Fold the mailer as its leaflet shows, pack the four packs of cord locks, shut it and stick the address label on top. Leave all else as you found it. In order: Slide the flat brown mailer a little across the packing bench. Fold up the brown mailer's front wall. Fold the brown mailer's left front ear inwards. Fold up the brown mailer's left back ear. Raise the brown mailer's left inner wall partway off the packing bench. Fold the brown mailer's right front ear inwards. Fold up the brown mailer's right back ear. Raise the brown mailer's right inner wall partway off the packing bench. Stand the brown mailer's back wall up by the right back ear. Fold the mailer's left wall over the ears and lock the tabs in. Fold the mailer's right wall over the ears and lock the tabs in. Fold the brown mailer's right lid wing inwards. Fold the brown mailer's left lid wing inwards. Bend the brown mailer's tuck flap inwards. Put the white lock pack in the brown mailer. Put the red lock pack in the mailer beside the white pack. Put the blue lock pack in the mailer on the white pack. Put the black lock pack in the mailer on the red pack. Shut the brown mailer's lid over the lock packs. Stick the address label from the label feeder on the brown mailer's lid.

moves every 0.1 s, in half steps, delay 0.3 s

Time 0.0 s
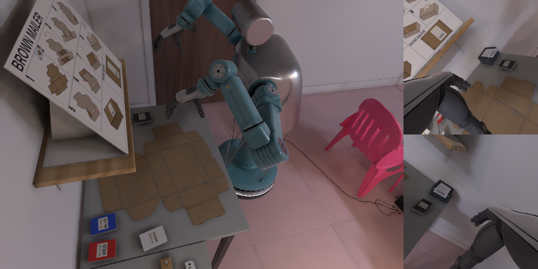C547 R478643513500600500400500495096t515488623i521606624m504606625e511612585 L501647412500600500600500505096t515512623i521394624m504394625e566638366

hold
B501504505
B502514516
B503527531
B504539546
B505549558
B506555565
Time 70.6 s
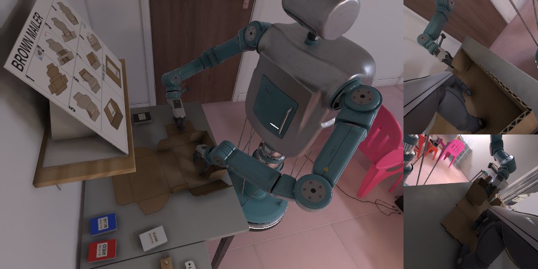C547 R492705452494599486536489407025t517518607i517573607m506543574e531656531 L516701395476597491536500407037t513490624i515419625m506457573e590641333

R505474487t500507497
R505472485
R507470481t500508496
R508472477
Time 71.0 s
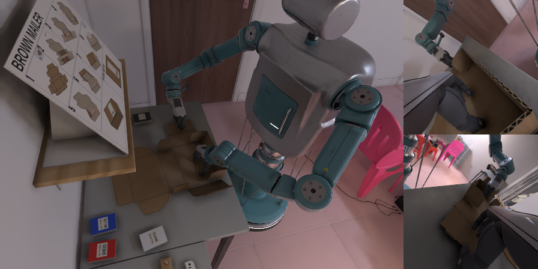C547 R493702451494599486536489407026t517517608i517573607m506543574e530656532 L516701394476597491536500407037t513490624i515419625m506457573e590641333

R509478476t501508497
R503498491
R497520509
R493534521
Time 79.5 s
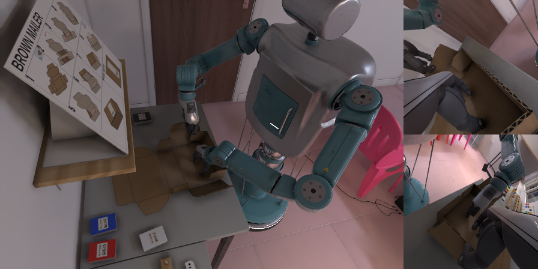C547 R504677424480595523535529411021t516522606i517573607m506543574e511651497 L516701394476597491536500407038t513490624i514419625m506457573e590641333

hold
Rt500499501
R496504505498500499500
R485500531491500495500
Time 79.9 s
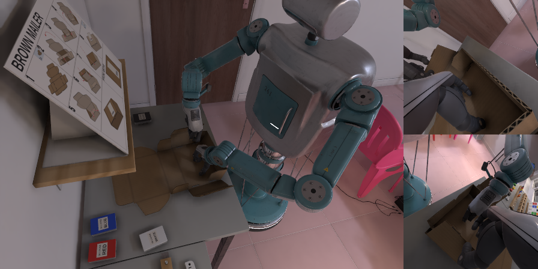C547 R506676418478593529534535413020t517523606i517573607m506543574e510650489 L516701394476597491536500407038t513490624i514419625m506457573e590641333

R473498558482500491500
R467504575477500492500e518512602
R468514576477500492500
R470518572480500491500
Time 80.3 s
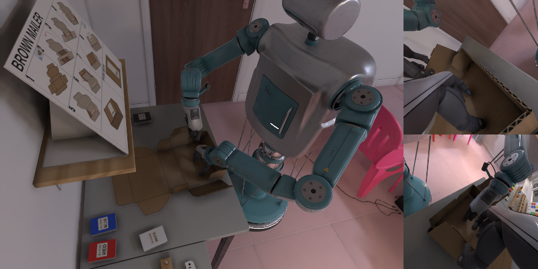C547 R505676420479594526535532412022t517522607i517573607m506543574e510650493 L516701394476597491536500407038t513490624i514419625m506457573e590641333

R469514568482500491500t500499499
R471492564487500495500
R475474557492500497500
R484478533
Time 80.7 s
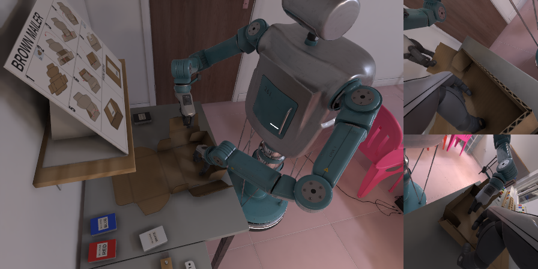C547 R499678436485598510536515408022t517522607i517573607m506543574e515652514 L516701394476597491536500407038t513490624i514419625m506457573e590641333

R494494511
hold
hold
Rt500500502i500501503
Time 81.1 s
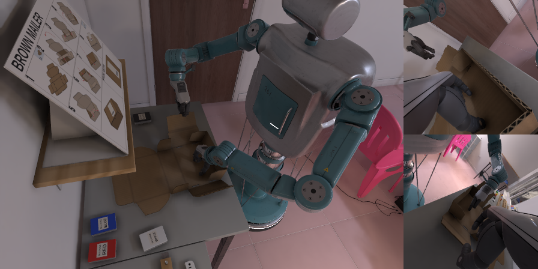C547 R495675447487599503536507407023t517521606i517573607m506543574e518648526 L516701394476597491536500407038t513490624i514419625m506457573e590641333

Rt500496509i498508511
Rt502485516i498520516
Rt499475515i499525512
Rt497475508i500519505
Rt500482501i501509501
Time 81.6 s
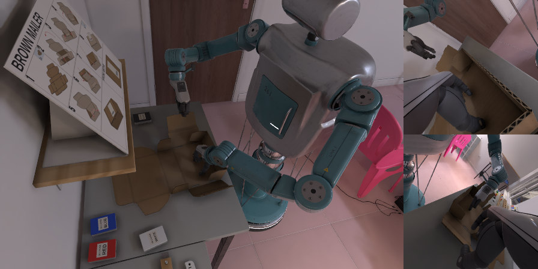C547 R495675447488599503536508407028t517518612i515579616m506543574e518648526 L516701394476597491536500407038t513490624i514419625m506457573e590641333

Rt499492499i501504500
Rt499497499i500503499
Ri500502499
hold
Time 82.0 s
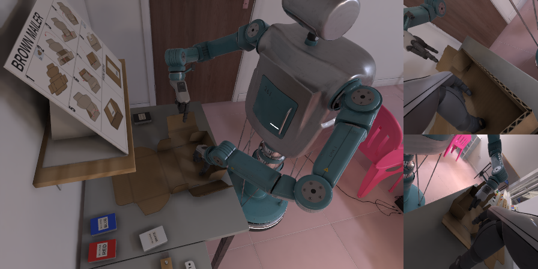C547 R495675447488599503536508407069t516490624i515603625m506543574e518648526 L516701394476597491536500407038t513490624i514419625m506457573e590641333

Rt500499500
hold
hold
R486496480498500499500t500504501i500497500
R476490460496500501500t500509501i500491500
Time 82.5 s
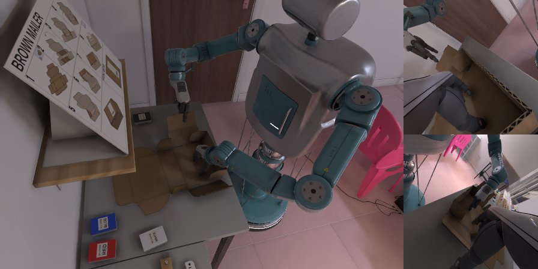C547 R495675447488599503536508407070t515488623i515602625m506543574e518648526 L516701394476597491536500407038t513490624i514419625m506457573e590641333

R473488450493500502500t500513501i500490500
R475490453493500502500t500513501i500493499
R475492453494500500500i500492499
R473494452496500501500t500506499i500489500
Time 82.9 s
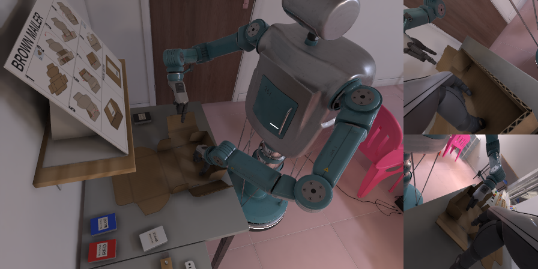C547 R493673443488599502536506407064t515491624i515596626m506543574e516648522 L516701394476597491536500407038t513490624i514419625m506457573e590641333

R474500454t500509499i500488500
R474506459498500499500t500510500i500488500
R476514461501500496500t500510500i500488500
R475520463506502496500t500510500i500489500
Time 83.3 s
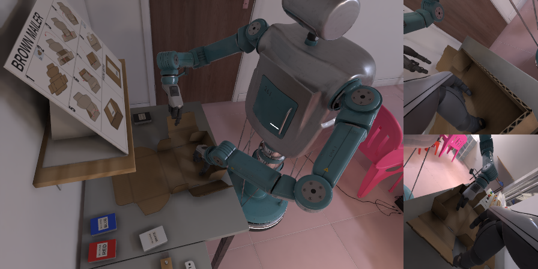C547 R488671433487599497537502407044t515505625i515584625m506543574e513649513 L516701394476597491536500407038t513490624i514419625m506457573e590641333

R477526464508500495500t500509500i500495500
R477528464508500495500t500510500i500496500
R477528464508500495500t500500499
R476528466508502495500t500505499i501490498m500500499
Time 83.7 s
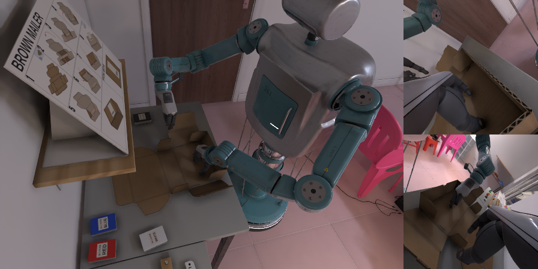C547 R483674424489599499536503407025t515517625i515569626m506543574e510648503 L516701394476597491536500407038t513490624i514419625m506457573e590641333

R478528467508502495500t500502500i500499500m500501500
R478526467508500495500t500504500m500501500
R485516477t500503501m500500501
Rt500506499i500494498m500499499
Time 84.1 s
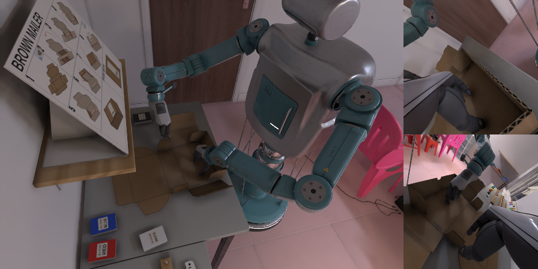C547 R478679417494600505536507407015t515523624i516563625m506543574e508647492 L516701394476597491536500407038t513490624i514419625m506457573e590641333

Rt501514496i502485495m500500497
Rt500501500i500502500m499500500
R498506499t499498501i499506502m500500501
R497526501t499496501i499505502
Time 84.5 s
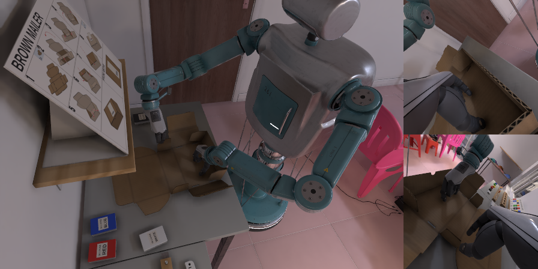C547 R476683413496600509537510407010t515528624i516563625m506544574e507645485 L516701394476597491536500407038t513490624i514419625m506457573e590641333

R497546501t499499501i499502501
R498552499
R499548497t500502500i500499500
R499542497t501506500i501495500
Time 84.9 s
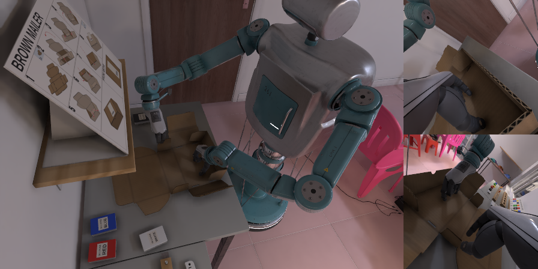C547 R476684413496600509536510407007t515531624i516562625m506544574e508645485 L516701394476597491536500407038t513490624i514419625m506457573e590641333

R498534499
R498522499t500504500i500495500
R498512499t500504500i500495500
R499506497t500504500i501495500
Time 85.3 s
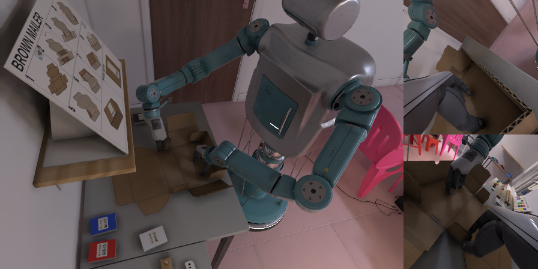C547 R476694413496600509537510407004t515533624i516561625m506544574e510648485 L516701394476597491536500407038t513490624i514419625m506457573e590641333

R499506497t500504500i501495500
Rt500501499i500498499
Rt500505498i501494498m500500499
Rt501509497i502490496m500500497
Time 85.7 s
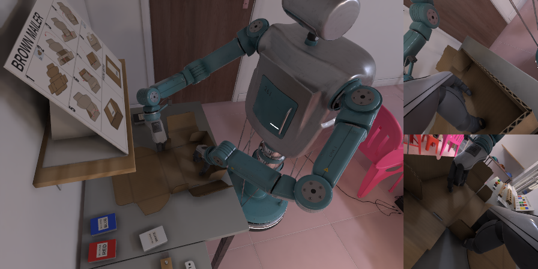C547 R476697413496600509536510407000t515538625i516555626m506544574e510649484 L516701394476597491536500407038t513490624i514419625m506457573e590641333

Rt501513496i501492496
R500498500i501493496m500500497
R502494501t501512496i501494497m500500497
R507486505t502512496i502492496m500500497
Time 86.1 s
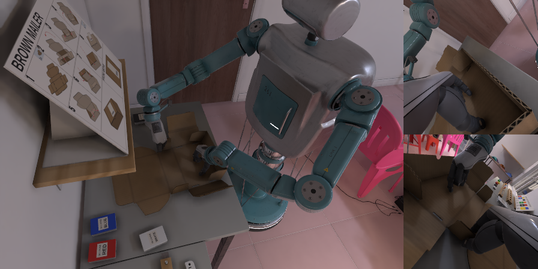C547 R476698413496600509536510407000t515537625i517551625m506544573e510649484 L516701394476597491536500407038t513490624i514419625m506457573e590641333

R512478507
R519476507t502509497i502489496m500500497
R523478506
R527480508501500498500m500500497
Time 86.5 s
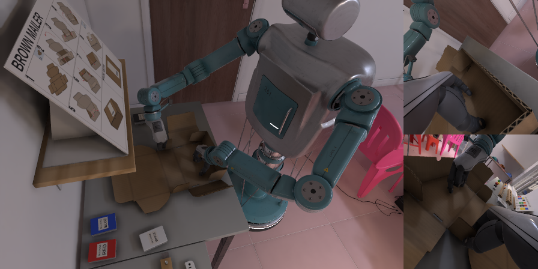C547 R477696413496600509536510407000t515540624i517554626m506544569e510650486 L516701394476597491536500407038t513490624i515419625m506457573e590641333

R528482510
R531488509m500501497
R529492508
R521496506
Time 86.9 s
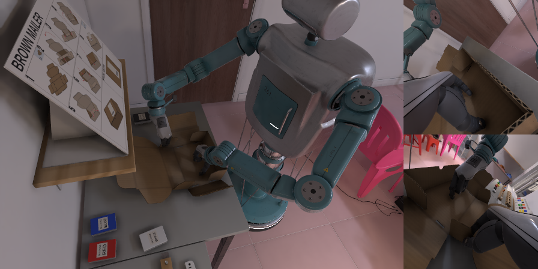C547 R481692415496599509536510407000t515540624i517553626m506544566e511651490 L516701395476597491536501407038t513490624i515419625m506457573e590641333

hold
hold
hold
Rt505517493i503482492m500500501
